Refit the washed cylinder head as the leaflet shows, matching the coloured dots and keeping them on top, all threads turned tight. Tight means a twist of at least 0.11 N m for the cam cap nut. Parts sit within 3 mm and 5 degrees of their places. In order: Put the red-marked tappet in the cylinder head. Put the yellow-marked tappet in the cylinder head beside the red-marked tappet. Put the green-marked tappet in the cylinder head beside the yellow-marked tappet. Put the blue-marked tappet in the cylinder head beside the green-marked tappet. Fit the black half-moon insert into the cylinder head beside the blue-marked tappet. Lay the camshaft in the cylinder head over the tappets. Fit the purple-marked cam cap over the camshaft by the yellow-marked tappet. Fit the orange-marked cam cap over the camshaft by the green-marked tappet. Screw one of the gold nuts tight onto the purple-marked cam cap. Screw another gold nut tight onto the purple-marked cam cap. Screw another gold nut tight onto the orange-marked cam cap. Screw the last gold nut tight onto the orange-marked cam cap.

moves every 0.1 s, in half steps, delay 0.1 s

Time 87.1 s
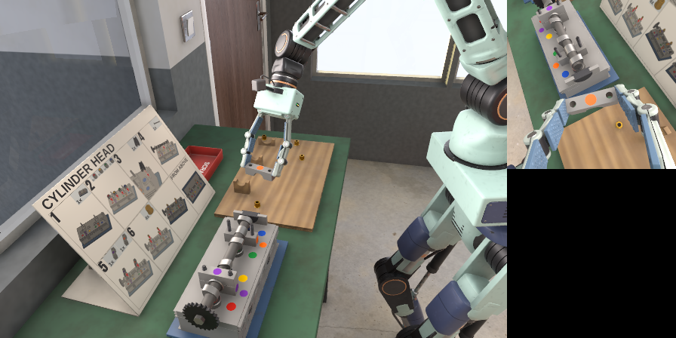C534 R498630442471579447412500548071e575519443

R466484407497480501500
R467490405497480501500
R470498409496482503500
R475510422496486503500
R480524440497490501500
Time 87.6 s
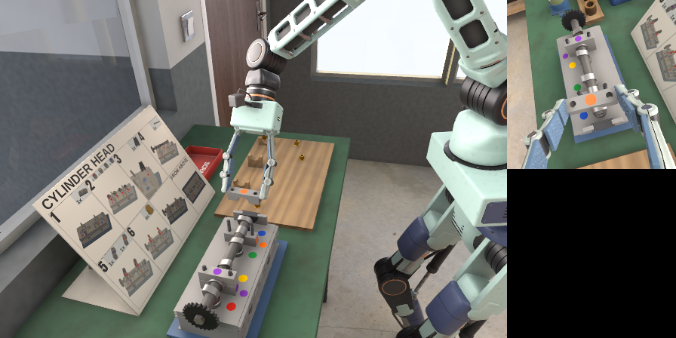C534 R489628416481578440405500532071e572522435

R487528465
R495524487
R500512500499500502500
hold
hold
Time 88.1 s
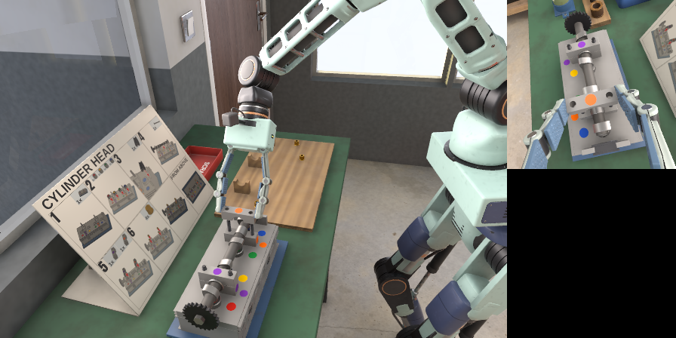C534 R487633410482577439404500528071e567526433

hold
R500506500
R500512500501500498500
R500516500e491510491
R500514500
R500510500500502500500
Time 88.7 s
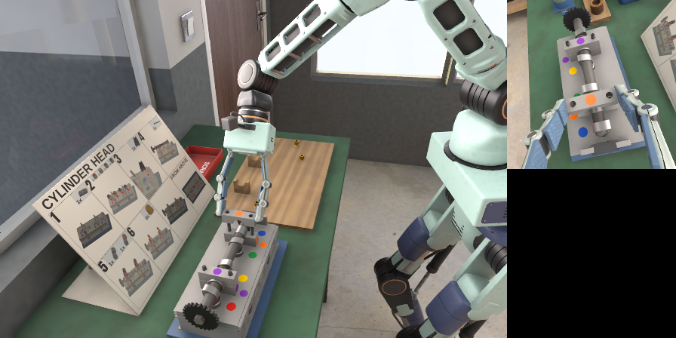C534 R487636410483578439404501528071e566527432

R499508502
hold
R500502500
hold
hold
R500506500
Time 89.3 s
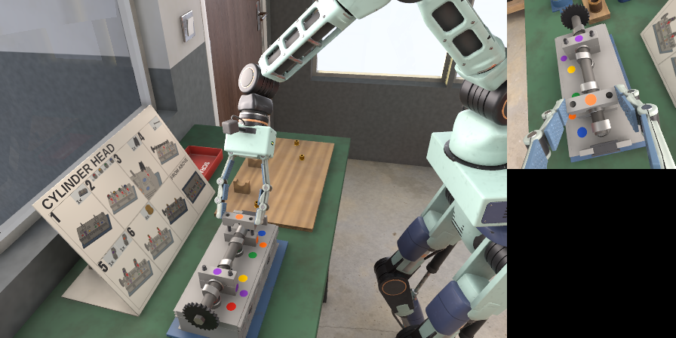C534 R487638410482578440404501529071e565528432

R500514500
R500520500
R500522500
R500520500
R500514500
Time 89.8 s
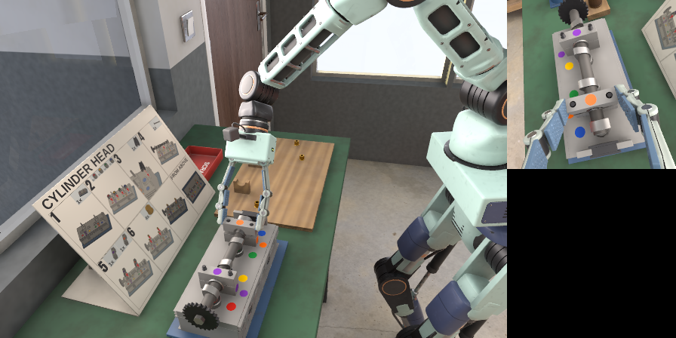C534 R487642410482578439404501529071e563530432

hold
R500502500
hold
hold
R500502500500500500510
hold
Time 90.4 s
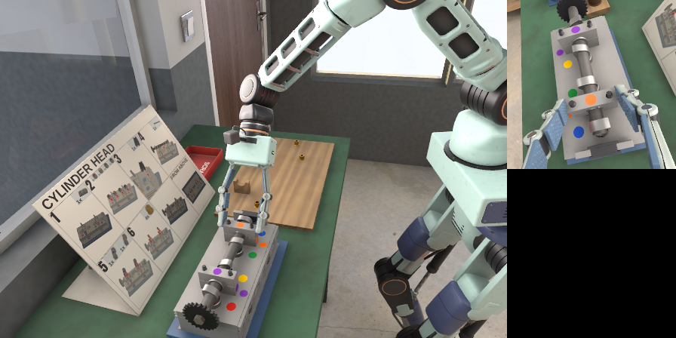C534 R487643410482578439404501529071e562531432

hold
hold
hold
hold
R500482500
R500464500
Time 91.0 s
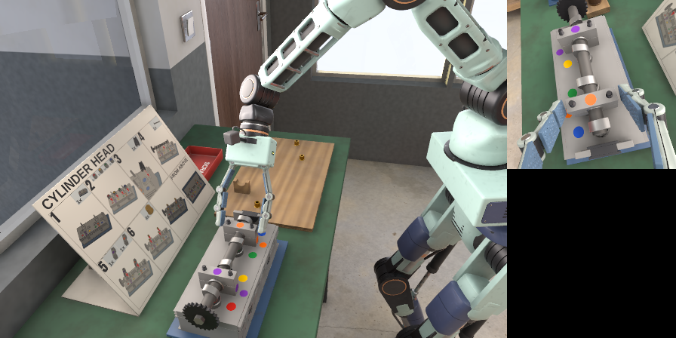C534 R487643410482578439404501529081e562531432

R501448503502496501500
R501440507505490504460
R502450519513474515460
R505470536520458527460
R505486546527446532460
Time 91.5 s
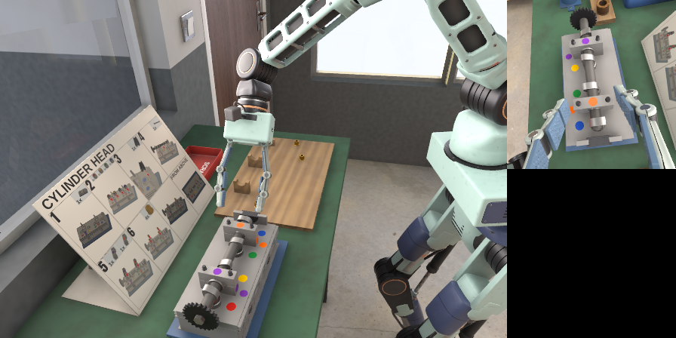C534 R487630413484580443402491515063e568525433

R508496550529440533471
R507504547528436531500e501498503
R508508550528434529500e499500502
R506512549528434526500e498500504
R506512549528432526500
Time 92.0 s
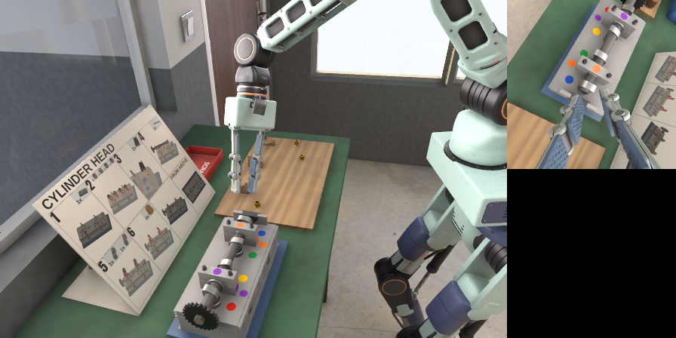C534 R489630426488589457418467454027e570523435

R508514548527430523500
R508516548526430521500
R507518547525430518500
R507520545525430514500
R506522545525428514500
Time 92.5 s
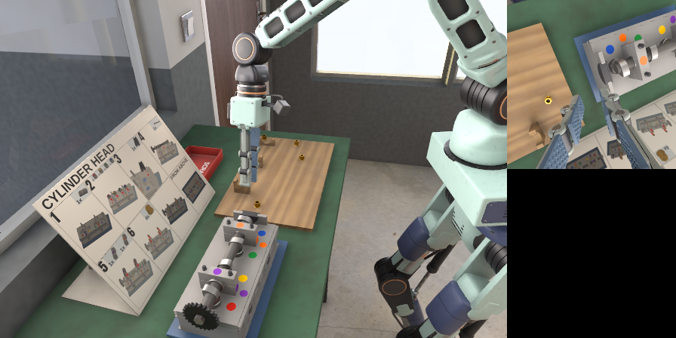C534 R491635440492596472472471408027e570523437

R505526542524428511500
R507530541523426508500
R505534536522428506500e486512498
R505538531521428503500e483516494
R502544525520428500500
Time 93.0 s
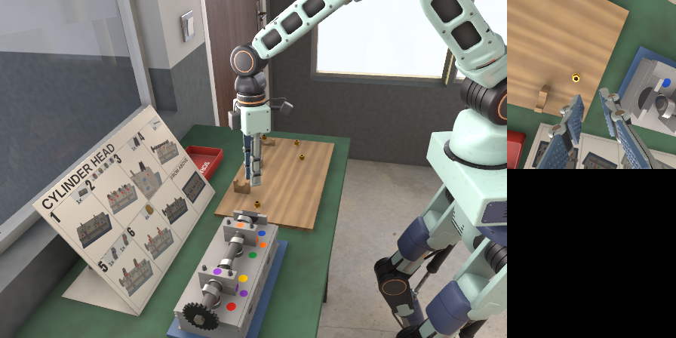C534 R493643451497599489540491409027e567525439

R501550516516438499500
R502552510512452499500
R502542505507474499500
R502530501
R500514500
